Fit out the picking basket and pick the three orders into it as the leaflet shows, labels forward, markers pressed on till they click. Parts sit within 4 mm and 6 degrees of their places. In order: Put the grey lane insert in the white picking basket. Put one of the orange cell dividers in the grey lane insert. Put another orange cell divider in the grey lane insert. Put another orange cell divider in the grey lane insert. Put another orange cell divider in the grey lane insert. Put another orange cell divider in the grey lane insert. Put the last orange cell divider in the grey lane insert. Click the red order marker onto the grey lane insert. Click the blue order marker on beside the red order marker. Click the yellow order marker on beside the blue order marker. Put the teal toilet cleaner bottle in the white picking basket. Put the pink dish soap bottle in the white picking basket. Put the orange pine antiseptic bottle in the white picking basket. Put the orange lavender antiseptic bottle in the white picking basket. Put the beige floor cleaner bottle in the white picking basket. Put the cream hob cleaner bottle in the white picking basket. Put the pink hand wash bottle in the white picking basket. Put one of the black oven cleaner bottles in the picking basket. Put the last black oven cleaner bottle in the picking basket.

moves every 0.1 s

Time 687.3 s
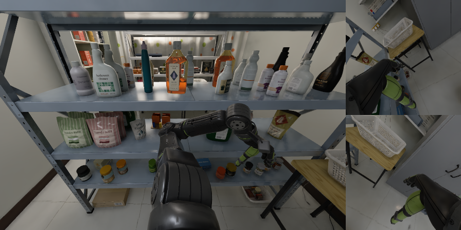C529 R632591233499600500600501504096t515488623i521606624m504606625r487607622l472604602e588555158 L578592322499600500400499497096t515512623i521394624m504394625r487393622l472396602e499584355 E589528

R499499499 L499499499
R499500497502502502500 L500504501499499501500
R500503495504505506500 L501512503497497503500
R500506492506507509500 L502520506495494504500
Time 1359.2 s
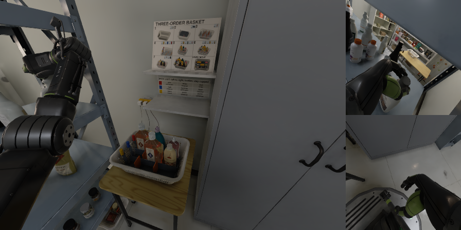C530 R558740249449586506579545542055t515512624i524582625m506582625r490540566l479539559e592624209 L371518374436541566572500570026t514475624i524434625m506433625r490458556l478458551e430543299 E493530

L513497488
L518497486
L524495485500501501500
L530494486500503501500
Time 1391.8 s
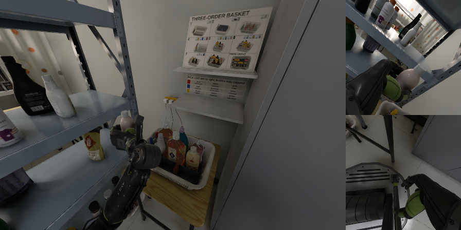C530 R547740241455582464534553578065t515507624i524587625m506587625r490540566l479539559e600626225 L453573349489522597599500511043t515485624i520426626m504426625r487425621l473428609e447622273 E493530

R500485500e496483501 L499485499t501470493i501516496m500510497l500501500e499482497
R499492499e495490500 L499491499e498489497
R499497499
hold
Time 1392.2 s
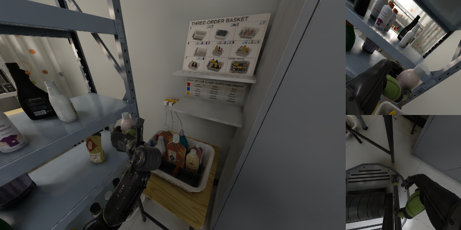C530 R547742240455582464534553578065t515507624i524587625m506587625r490540566l479539559e598625225 L453575349489522597599500511043t515485625i522427625m504426625r487425621l473428609e446622272 E493530

hold
hold
hold
R504487509502496498500 L503505501500502500500
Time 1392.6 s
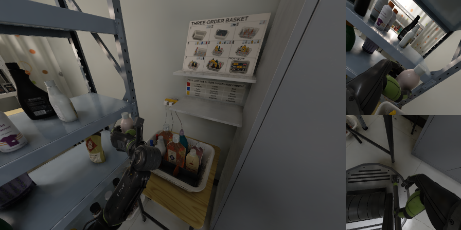C530 R547741241456582464534553578065t515507624i524587625m506587625r490540566l479539559e599625226 L453575349490522597599500510043t515485624i522427625m504426625r487425621l473428609e446622272 E493530

R508474519503492497500 L506513504500504500500
R511465527504489496500 L509519506500506500500
R512461530505487496500 L511521507500508500500
R512459531505486495500 L512524507500508500500e492508487
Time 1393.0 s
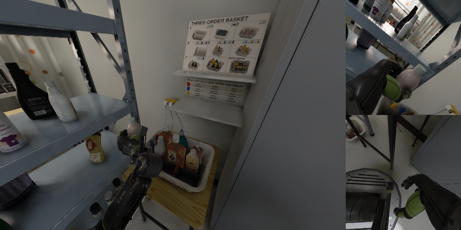C530 R552726253468587463522545586065t515507624i524587625m506587625r490540566l479539559e610618233 L458584352499523597600501500043t515485625i522427625m504426625r488425621l473428609e445625267 E493530

R513458531506486495500 L513526507500509499500e491507487
R513458531506486495500 L512526507499509500500e488505490
R513457531505485495500 L513526507499509500500e481502495
R513457532505486495500 L513526508500509500500e482501496
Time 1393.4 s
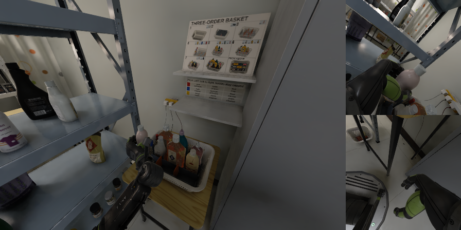C530 R559707266483592465506536593065t515507624i524587625m506587625r490540566l479539559e620606243 L465597356513523596599501487043t515485625i522427625m504426625r488425621l473428609e439627263 E493530

R513457532505486495500 L513526508500509500500t503470493l500501500e489502493
R513458531505486496500 L513526507499509500500e493503492
R513458530505486496500 L513526507499509500500e494503493
R513458530506486495500 L513526507500509500500e494502494
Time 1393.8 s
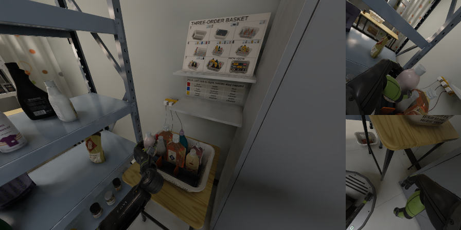C530 R566689280496596471488529595065t515507624i524587625m506587625r490540566l479539559e627591250 L472609360525524594596501474043t515485625i522427625m504426625r488425621l473428609e435628260 E493530

R513459530506486495500 L512525507500509500500
R513458530505486495500 L511523506499508500500
R513457530505486495500 L510521506499507500500
R512458530506487495500 L508515504500506500500
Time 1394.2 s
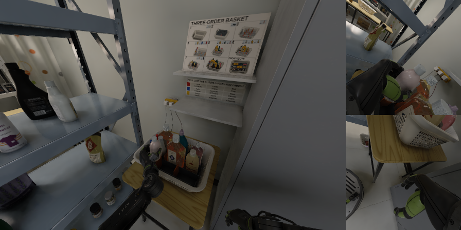C530 R572671294509597480470522593065t515507624i524587625m506587625r490540566l479539559e632577253 L477620363536525590593500463043t515485625i522427625m504426625r488425621l473428609e434629258 E493530

R511458530506487495500 L505510502500505500500
R507457530505488495500 L502504501
R500457530505489495500
R491458530505492495500 L499498499
